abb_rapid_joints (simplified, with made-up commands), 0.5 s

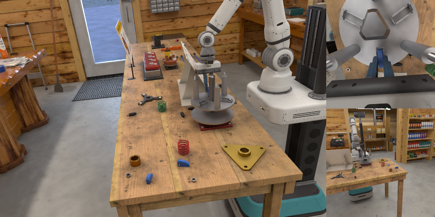R joints -2 7 133 11 40 84, 411 39 151, 0 12 -99, 100 -1 0, 11. Torso joints 473. Base. Camera 710 1168 638, -6 -89 -45, -99 11 -9
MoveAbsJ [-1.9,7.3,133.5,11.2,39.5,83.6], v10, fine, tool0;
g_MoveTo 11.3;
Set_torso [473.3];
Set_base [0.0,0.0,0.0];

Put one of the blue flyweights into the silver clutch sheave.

MoveAbsJ [-1.9,8.7,134.0,11.6,37.7,83.0], v20, fine, tool0;
g_MoveTo 0.0;
Set_base [-0.1,0.0,0.0];
